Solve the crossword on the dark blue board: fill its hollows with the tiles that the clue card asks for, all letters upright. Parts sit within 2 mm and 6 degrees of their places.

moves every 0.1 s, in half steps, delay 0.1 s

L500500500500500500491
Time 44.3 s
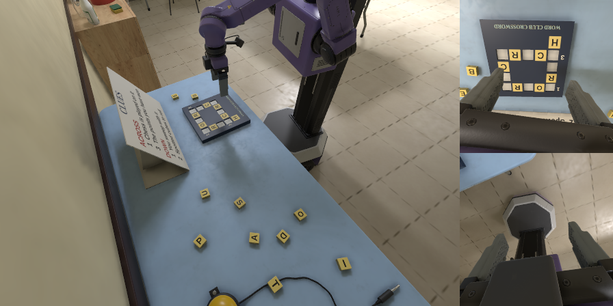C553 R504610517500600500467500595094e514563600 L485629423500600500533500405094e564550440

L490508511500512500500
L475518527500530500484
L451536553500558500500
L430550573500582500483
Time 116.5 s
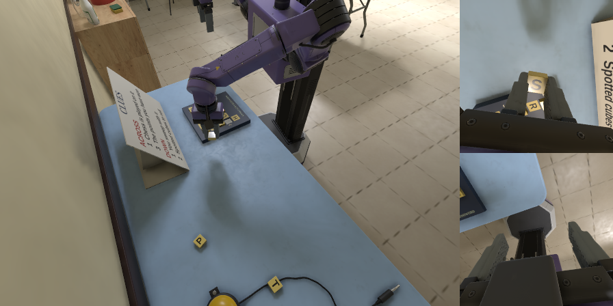C553 R471610504500600500466500594094e480563587 L479649382500600500401501513027e556562391

L549530614502618499500e534528469
L547530600502604499500
L542528584502586499500
L534526566502554499500
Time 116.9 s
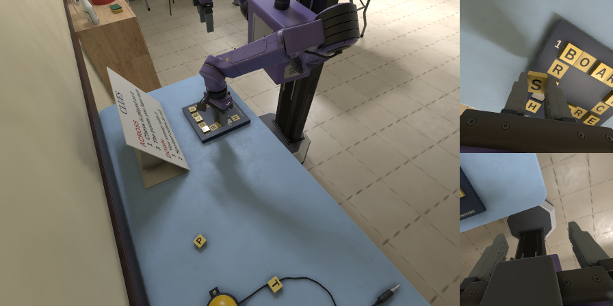C553 R471610504500600500466500594094e480563587 L486653402500600499433501574027e561566386

L528524553
L517520534
L508514518
L502508505
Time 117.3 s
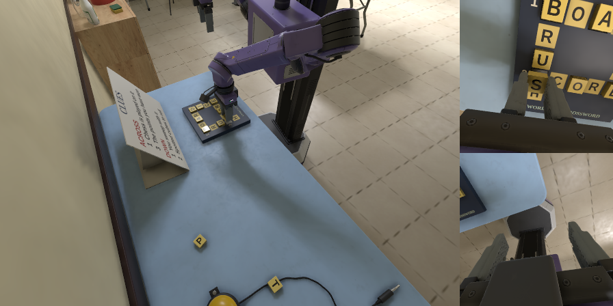C553 R471610504500600500466500594094e480563587 L491658412501600500453501588027e562567385

L500504500
hold
hold
hold
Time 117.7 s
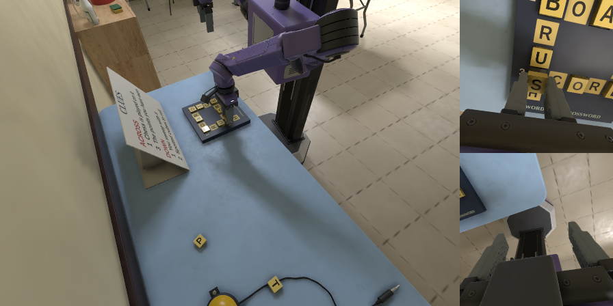C553 R471610504500600500466500594094e480563587 L491659413501600500452500588027e561567385

L501508502
L501516502
L501522502
L500520500
L502518499
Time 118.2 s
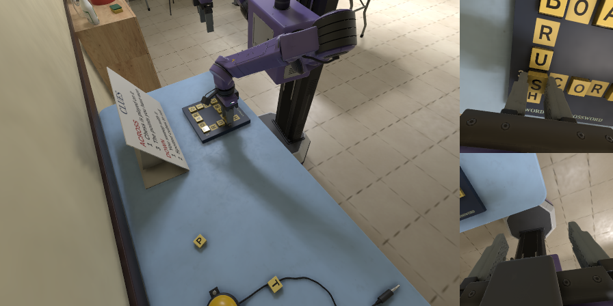C553 R471610504500600500466500594094e480563587 L491661413501600500452500588027e560568385

L502514499
L500508500
hold
hold
L500502500500500500513
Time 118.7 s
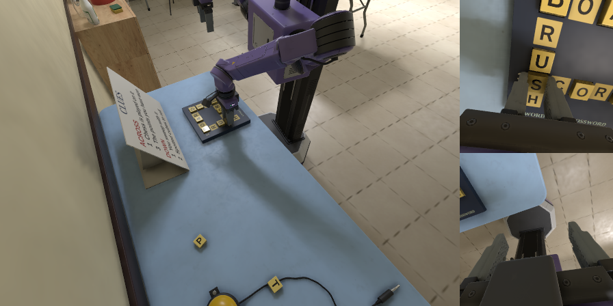C553 R471610504500600500466500594094e480563587 L491663413500600500452500588027e559568384

hold
hold
hold
L500494500500500500506
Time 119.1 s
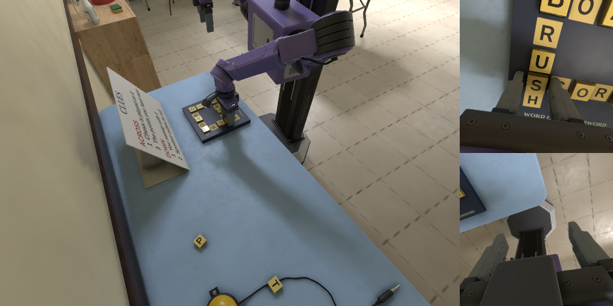C553 R471610504500600500466500594094e480563587 L491664413501600500452500588040e559568384

L498470501
L491442500500500500524
L463414501
L435400501500500500524
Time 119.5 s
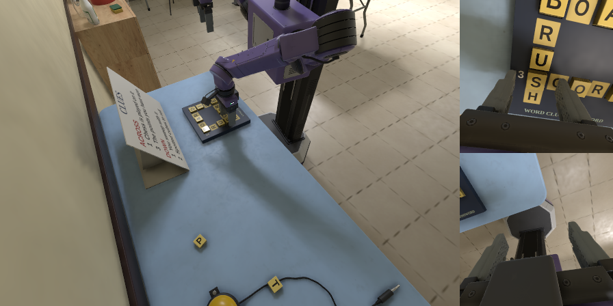C553 R471610504500600500466500594094e480563587 L491658413500600500452500588070e561566386

L402394502
L386398501
L380402501
L386410501
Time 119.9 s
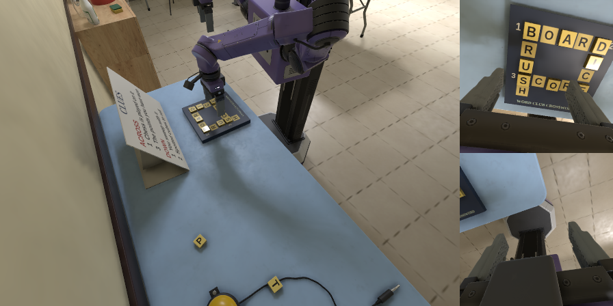C553 R471610504500600500466500594094e480563587 L477642413501600500452501588094e554561391

L407426502
L433446502
L462470499
hold
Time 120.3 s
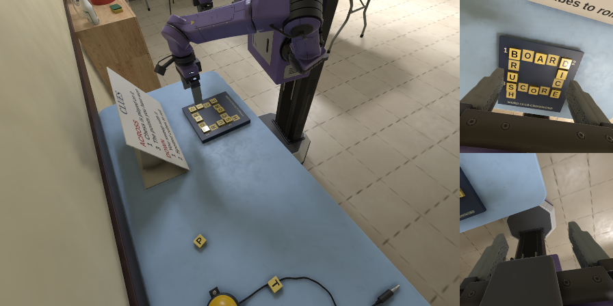C553 R471610504500600500466500594094e480563587 L460628413501600500452500588094e541559399

hold
hold
L500500500
hold
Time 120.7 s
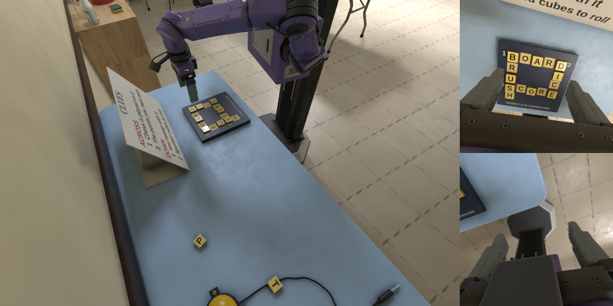C553 R471610504500600500466500594094e480563587 L458627413501600500452500588094e540559400

hold
hold
hold
hold
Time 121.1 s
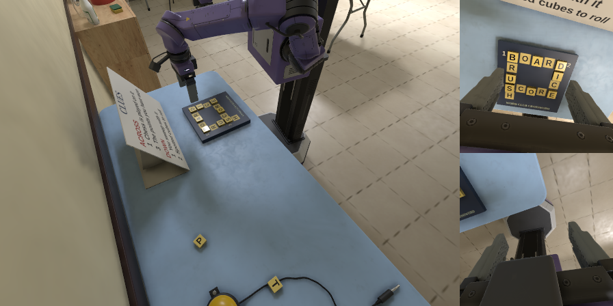C553 R471610504500600500466500594094e480563587 L458627413500600500452500588094e540559400

hold
hold
